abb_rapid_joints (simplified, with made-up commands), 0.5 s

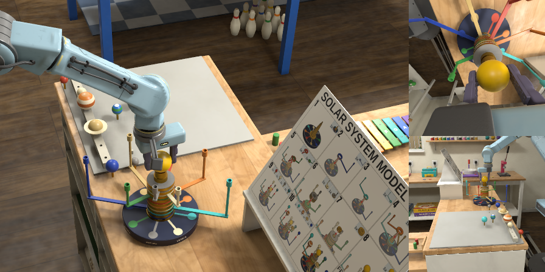R joints 33 31 21 96 -31 64 -119, 555 -165 187, 1 0 -100, 100 7 1, 49. Torso joints 494. Base. Camera 239 -1226 1236, 29 70 -66, 94 -35 4
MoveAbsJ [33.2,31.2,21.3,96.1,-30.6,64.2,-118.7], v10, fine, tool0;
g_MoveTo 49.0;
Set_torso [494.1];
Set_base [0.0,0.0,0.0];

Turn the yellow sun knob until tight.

MoveAbsJ [22.0,30.3,8.7,95.7,-22.8,63.4,-69.5], v150, fine, tool0;
g_MoveTo 46.6;
